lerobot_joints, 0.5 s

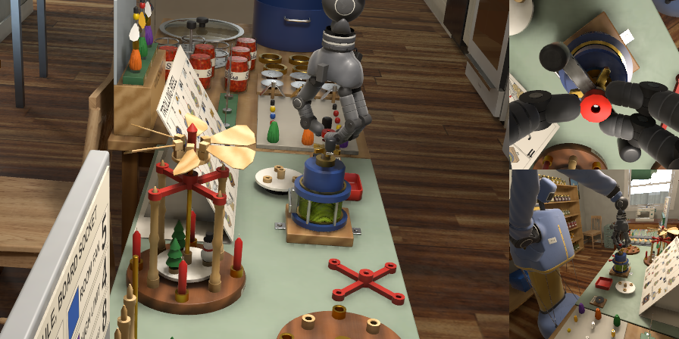R joints 135 10 -117 107 -60 37 39, 661 86 202, 1 0 -100, -84 54 -1, 17, tips 0 -22 159, 15 19 160, -15 16 161. Torso joints 505. Base. Camera 643 1600 807, 9 -91 -41, -99 -13 7
{"j1.pos": 135.0, "j2.pos": 10.0, "j3.pos": -117.2, "j4.pos": 106.8, "j5.pos": -59.5, "j6.pos": 36.6, "j7.pos": 38.7, "grip.pos": 11, "thumb_x.pos": 0.0, "thumb_y.pos": -22.4, "thumb_z.pos": 158.9, "index_x.pos": 15.2, "index_y.pos": 18.6, "index_z.pos": 160.4, "middle_x.pos": -15.2, "middle_y.pos": 15.7, "middle_z.pos": 160.5, "t1.pos": 504.6, "forward.pos": 0.0, "left.pos": 0.0, "turn_left.pos": 0.0}

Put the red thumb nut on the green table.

{"j1.pos": 135.2, "j2.pos": 10.0, "j3.pos": -117.5, "j4.pos": 106.8, "j5.pos": -59.2, "j6.pos": 36.8, "j7.pos": 36.3, "grip.pos": 0, "thumb_x.pos": 0.0, "thumb_y.pos": -15.8, "thumb_z.pos": 155.3, "index_x.pos": 15.2, "index_y.pos": 10.3, "index_z.pos": 157.2, "middle_x.pos": -15.2, "middle_y.pos": 9.8, "middle_z.pos": 156.7, "t1.pos": 504.6, "forward.pos": 0.0, "left.pos": 0.0, "turn_left.pos": 0.0}
